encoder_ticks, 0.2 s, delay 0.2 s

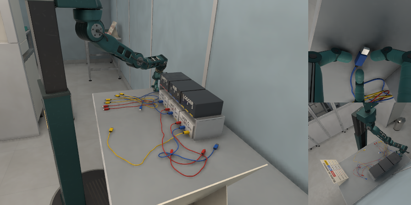R joints -17 51 37 25 -74 117, 607 184 3, -5 -20 -98, -23 -95 21, 39, tips 0 -25 136, 27 16 137, -23 13 136. Torso joints 663. Base. Camera -208 -1034 596, 48 76 -42, 85 -52 3
1850,2626,2468,2330,1206,3376,39,0,-25,136,27,16,137,-23,13,136,663,0,0,2048

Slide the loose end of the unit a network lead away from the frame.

1850,2612,2566,2322,1130,3411,37,0,-27,137,23,13,137,-24,14,136,663,0,0,2048
